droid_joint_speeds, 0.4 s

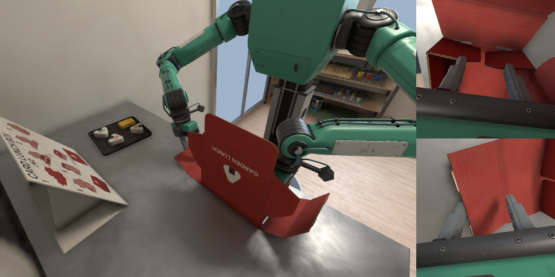R joints 52 39 -71 102 70 -73 57, 543 -111 41, 1 33 -95, 1 95 33, 60. L joints 65 50 -80 106 71 -85 -35, 548 253 85, 1 1 -100, 100 -1 1, 57. Torso joints 726. Base. Camera 940 351 570, -58 -54 -62, -68 73 0

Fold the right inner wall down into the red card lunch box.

[0.18, -0.20, -0.12, 0.01, -0.11, -0.23, 0.28, 0.57, 0.00, 0.00, 0.00, 0.00, 0.00, 0.00, 0.00, 0.48, -0.003, 0.000, 0.000, 0.000]
